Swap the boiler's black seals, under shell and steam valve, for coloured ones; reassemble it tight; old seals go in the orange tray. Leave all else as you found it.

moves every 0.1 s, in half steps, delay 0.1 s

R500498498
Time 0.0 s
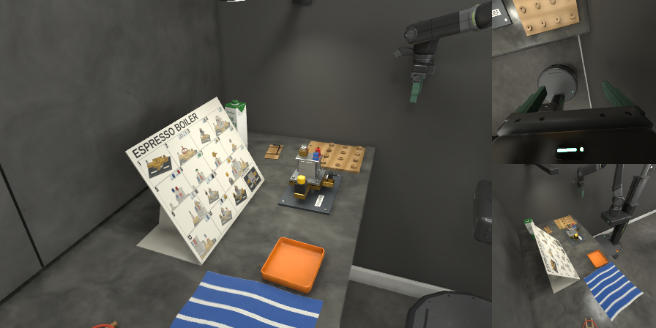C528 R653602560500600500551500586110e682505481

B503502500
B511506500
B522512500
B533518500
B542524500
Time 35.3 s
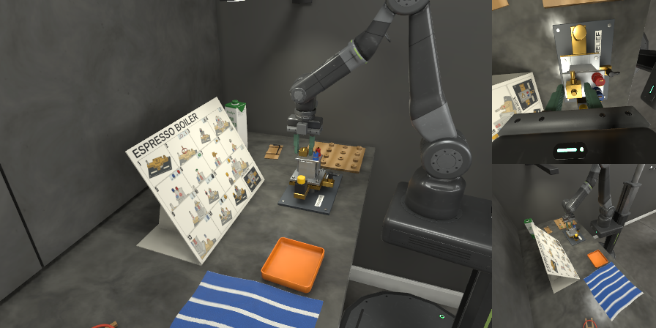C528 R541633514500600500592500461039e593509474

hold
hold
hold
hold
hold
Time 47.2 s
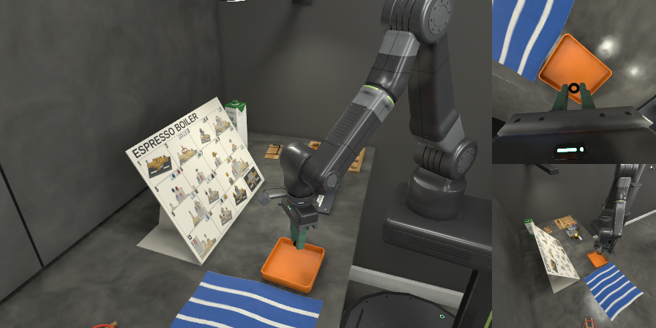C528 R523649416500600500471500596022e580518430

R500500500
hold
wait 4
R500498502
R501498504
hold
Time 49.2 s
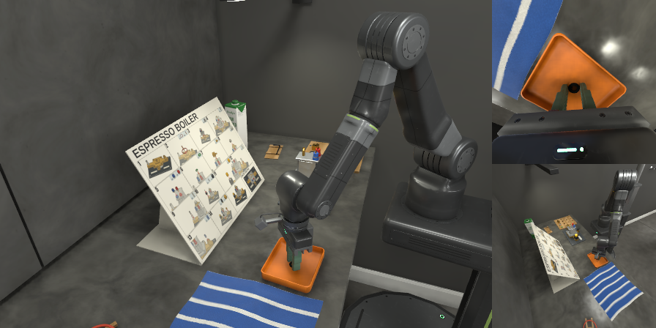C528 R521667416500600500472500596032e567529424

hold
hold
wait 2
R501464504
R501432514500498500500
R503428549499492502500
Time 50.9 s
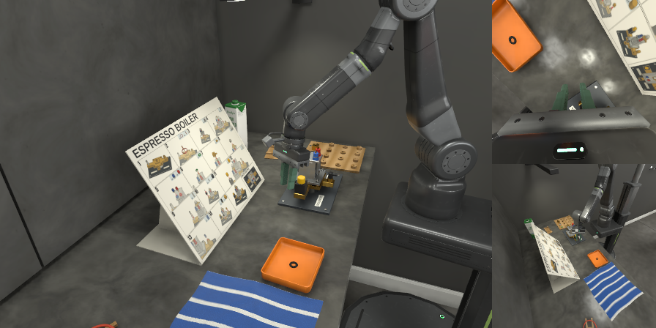C528 R522638473489599491443501582022e587510459

R503460618496480507500
R503458620496480507500
R505460620496480507500
R505470620495480505500
R506484622495478505500
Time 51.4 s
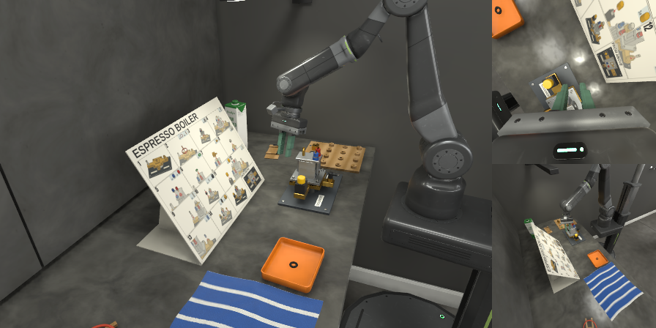C528 R523627505484597484428500570022e591510473

R504504622495478505500
R503518620495480505500
R505528620495480505500
R507528619493480506500
R507528619493480504500
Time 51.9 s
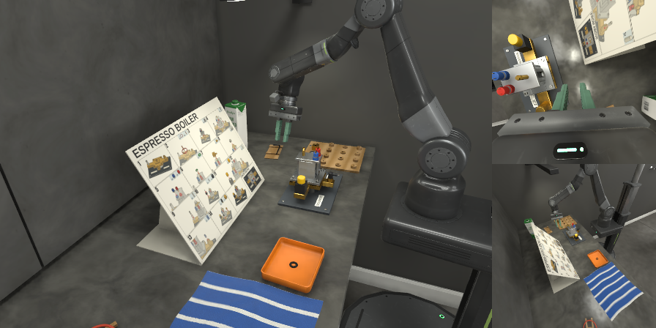C528 R524631538484595475416500554022e584518493

R505528620495480503500
R505530620495480503500
R507528619493480504500
R507528619493480504500
R507528618493480504500
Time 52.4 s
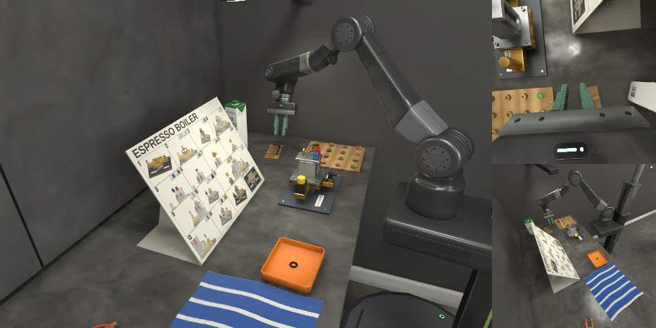C528 R526638570486593465407501538022e576536518

R505526610493482504500
R504522596495484503500
R503514557499490502500
hold
hold
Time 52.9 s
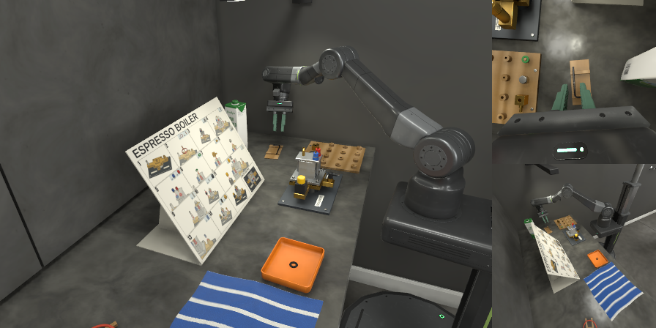C528 R527645594490591459403500524022e572561538

hold
R500498500500500500500
hold
R501498498
hold
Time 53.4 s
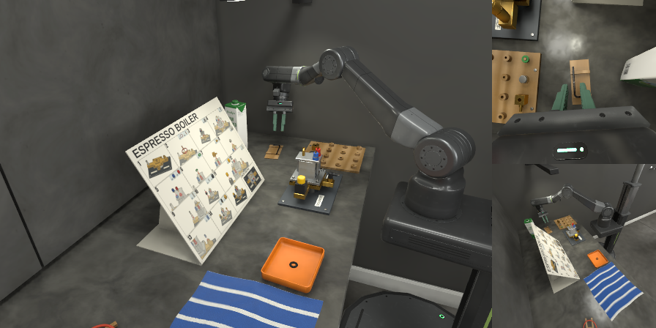C528 R527644594490591459403500524022e572562538

hold
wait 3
R501498494
hold
R499496494
hold
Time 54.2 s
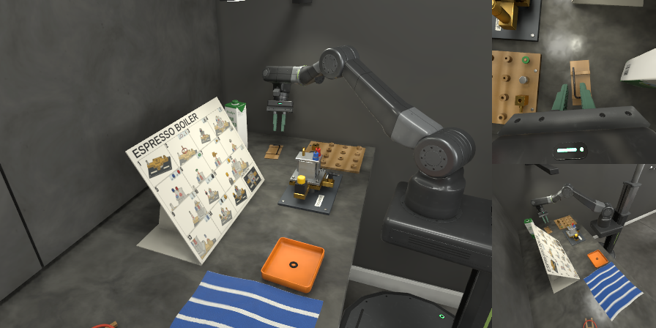C528 R527644593489591459403500524022e572561537

hold
R504532499500502500500
R504568501
R502586501500502500500
R500578500
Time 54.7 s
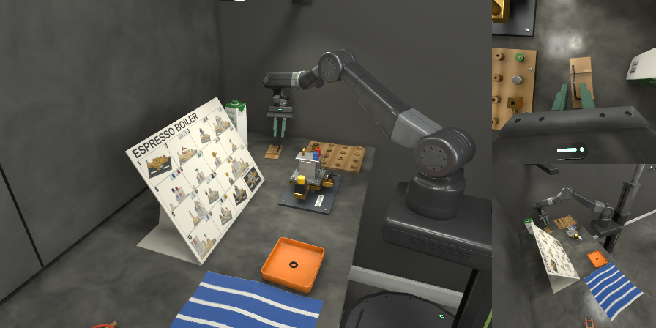C528 R527653593489590459403500525022e572564539

R501560498
R501538498
R501518498
hold
hold
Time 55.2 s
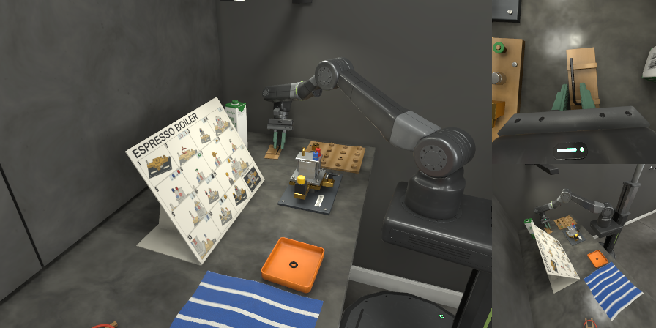C528 R527665593489591459403500526022e570572541

R501498498500500500478
hold
hold
hold
hold
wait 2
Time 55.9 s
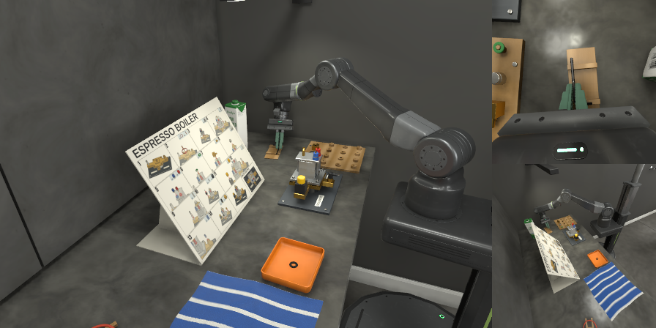C528 R527665593489591459403500526005e570572541

hold
R505472495503502497500
R514448491509506494500
R534448480519514485500
R554466469528524477500
R567472462532528470500
R573470461531530466500
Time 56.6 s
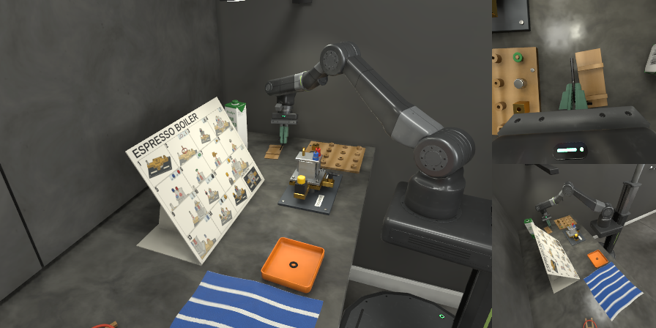C528 R534657590494596471407505536005e573555534

R575470460530532462500
R574468458528534461500
R576470456525536459500
R577472453523538458500
R577476453521538456500
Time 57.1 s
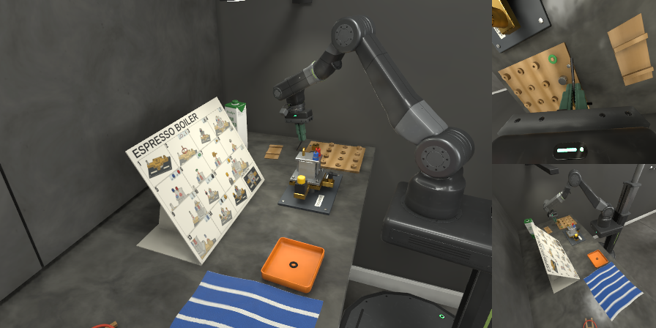C528 R553649579522597495427520565005e576536518

R577480453518540455500
R577484451514542454500
R577486449512544452500
R576488448510544453500
R576488446507546451500
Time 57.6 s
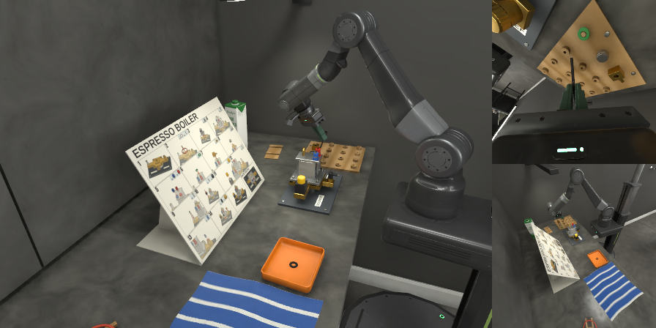C528 R574644567557582494467530589005e575533514

R573486444505548452500
R571488445503548452500
R567490445500546455500
R562498447499544459500
R542520461497532470500
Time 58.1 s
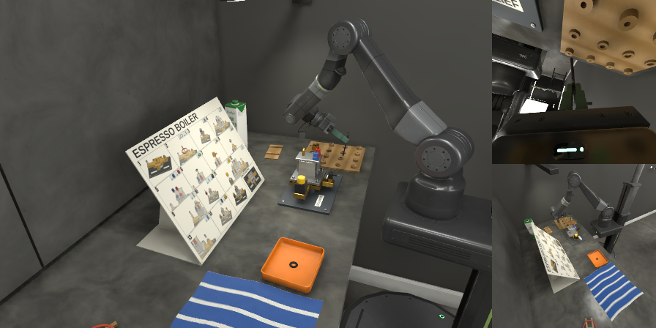C528 R593642553578553468519529594005e574539520

R524540478498518482500
R508532492
R503512495
hold
hold
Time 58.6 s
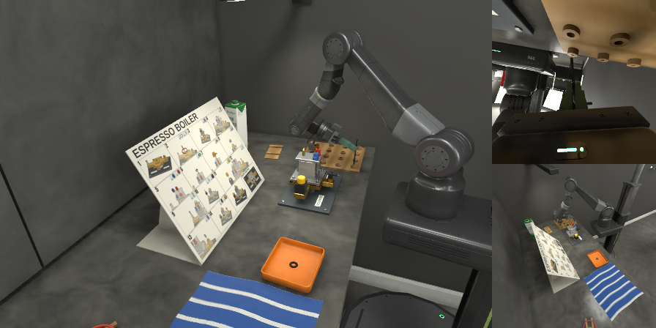C528 R599648547579540454538526589005e572547527

R500498498500502500500
hold
hold
R501504498
R504508499
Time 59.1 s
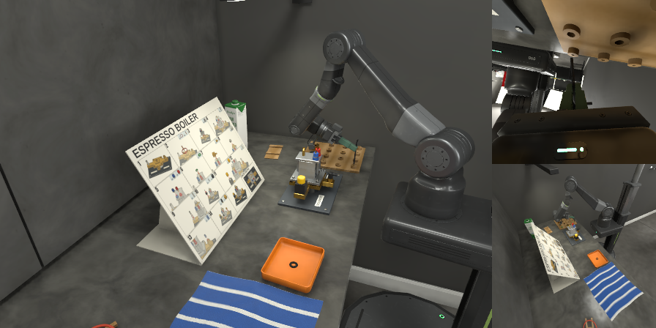C528 R599647547579541454538526589005e572547527

R502510500
R501508498
R501506498
hold
R502502500
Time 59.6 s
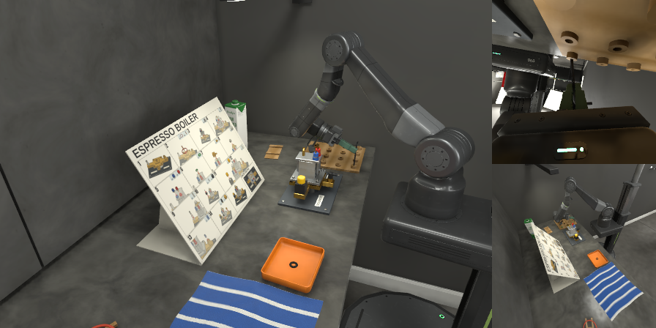C528 R599650547579541454538526589005e572549528

R502504500
hold
hold
hold
R499502494511498495500
R497504488521498493500
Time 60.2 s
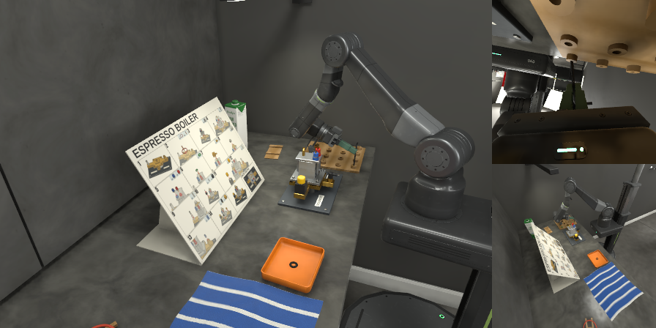C528 R599651548579541453539527588005e572550528

R497506486521500493500
R498506490513500495519
R499504494507500496500
hold
hold
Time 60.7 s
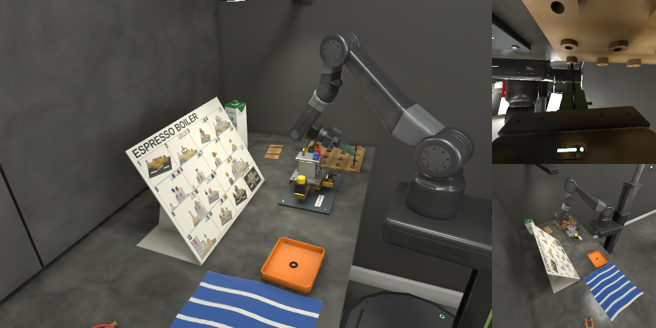C528 R598651546581542460539512591005e569548525

hold
hold
hold
hold
R477484507501506504500
R455470517502514508500
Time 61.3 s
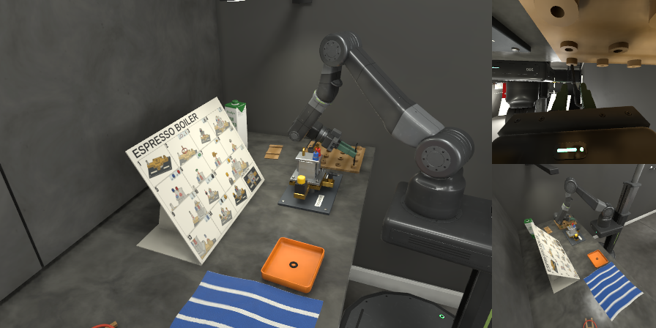C528 R598652546581542459540512591024e569549525

R456466512508532519500
R471468500515552527500
R483468496522562532500
R483470498528564531500
R489474496533566525500
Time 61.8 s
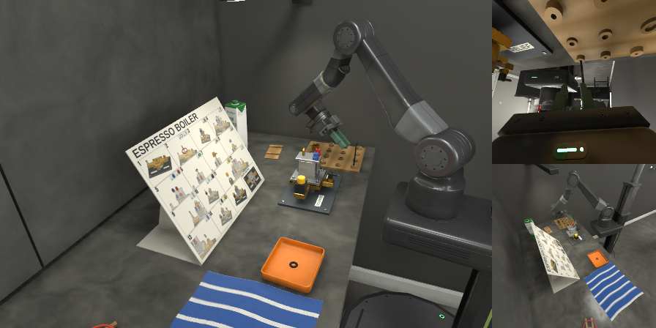C528 R588644548550563440569513571024e580540525

R498480499533568519500
R510484498536568514500
R518488500539566509500
R524488498540566503500
R529490500541568499500
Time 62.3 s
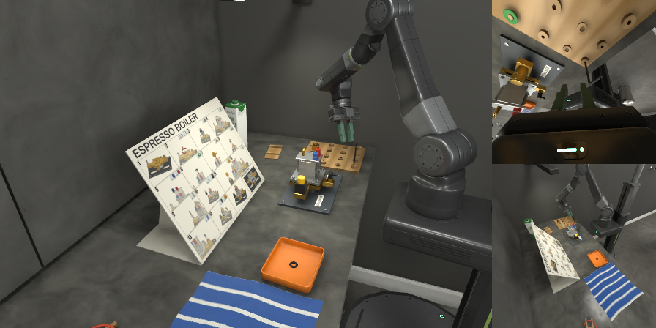C528 R590639548504586450597509522024e600522516

R533490501541570491500
R533490501538568487500
R526500498530554487500
R522510497520540487500
R512510497510522491500
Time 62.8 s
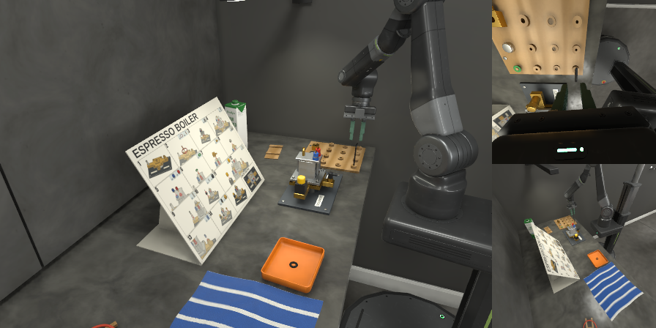C528 R598638548492598482594501467024e612511499

hold
hold
R500498500500500500500
hold
hold
hold
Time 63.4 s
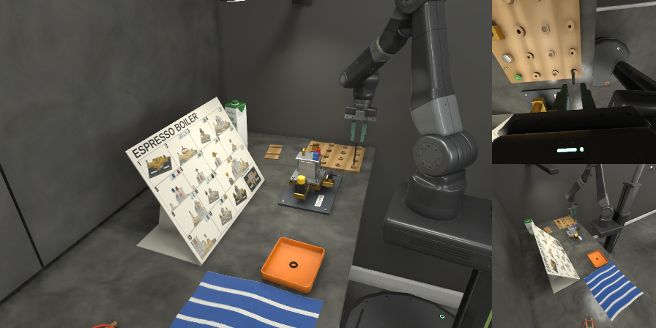C528 R599639548494599485592500461024e612510498

hold
hold
R500500498
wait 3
R499516496
R499532494
R498538492
R498532492
R499518494
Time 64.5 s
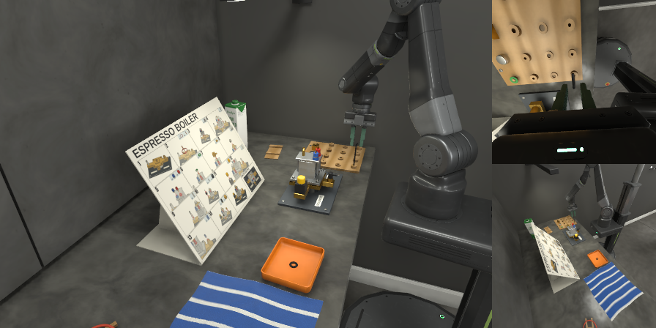C528 R598646547494599485592500461024e609513503

R499506496
hold
R500498498500500500476
hold
hold
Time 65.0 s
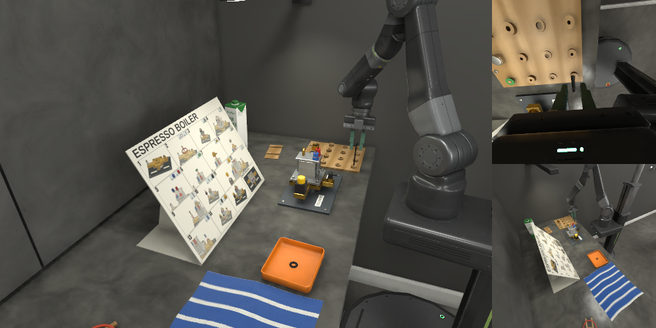C528 R598647547494599485592500461024e609513503

hold
hold
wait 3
R502484500
R502470501
R502462501
